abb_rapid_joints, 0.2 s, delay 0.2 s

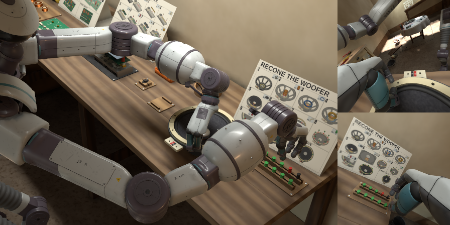R joints 99 43 -54 68 68 -66 0, 961 -361 176, 3 2 -100, 95 30 4, 18, tips 22 39 154, 34 77 154, 9 77 155. L joints 112 12 -87 73 119 -76 -71, 703 -174 106, -1 -1 -100, 61 79 -1, 5, tips 24 -38 133, 27 -73 135, 8 -55 79. Torso joints 425. Base. Camera 215 -1285 1172, 26 75 -60, 95 -30 3
T_ROB_R: MoveAbsJ [99.4,43.3,-53.6,68.4,68.4,-66.4,0.2], vmax, fine, tool0;
T_ROB_R: g_MoveTo 17.8;
T_ROB_R: Set_thumb [21.5,39.1,153.6];
T_ROB_R: Set_index [33.7,77.4,154.2];
T_ROB_R: Set_middle [8.9,77.2,155.0];
T_ROB_L: MoveAbsJ [111.7,11.8,-87.0,73.0,118.8,-76.0,-71.0], vmax, fine, tool0;
T_ROB_L: g_MoveTo 5.2;
T_ROB_L: Set_thumb [24.4,-38.5,133.0];
T_ROB_L: Set_index [27.0,-73.0,135.1];
T_ROB_L: Set_middle [8.4,-55.1,79.1];
Set_torso [424.9];
Set_base [0.0,0.0,0.0];

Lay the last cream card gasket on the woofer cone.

T_ROB_R: MoveAbsJ [98.0,39.2,-53.8,57.1,72.0,-59.7,-11.8], vmax, fine, tool0;
T_ROB_R: g_MoveTo 18.4;
T_ROB_R: Set_thumb [21.5,38.5,154.0];
T_ROB_R: Set_index [33.8,77.6,154.3];
T_ROB_R: Set_middle [8.9,77.5,155.3];
T_ROB_L: MoveAbsJ [113.0,12.0,-85.6,73.4,119.3,-77.5,-69.8], vmax, fine, tool0;
T_ROB_L: g_MoveTo 10.6;
T_ROB_L: Set_thumb [24.4,-34.2,132.9];
T_ROB_L: Set_index [26.0,-79.1,135.1];
T_ROB_L: Set_middle [8.4,-54.4,82.1];
Set_base [0.1,-0.1,0.0];
